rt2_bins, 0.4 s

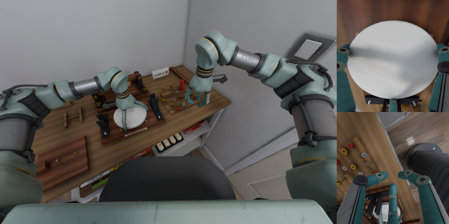R 483 -139 174, 4 -2 -100, -90 43 -5, 28, tips 0 -22 146, 19 11 147, -19 11 146. L 503 206 50, 0 0 -100, 58 82 0, 142, tips 0 95 138, 81 -46 139, -81 -46 138. Base. Camera 105 0 552, 64 -1 -77, -1 -100 0

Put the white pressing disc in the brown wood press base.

0 128 128 128 128 128 128 206 128 128 128 128 128 128 128 128 128 128 128 121 128 128 128 0 128 128 128 129 128 128 127 129 128 128 128 128
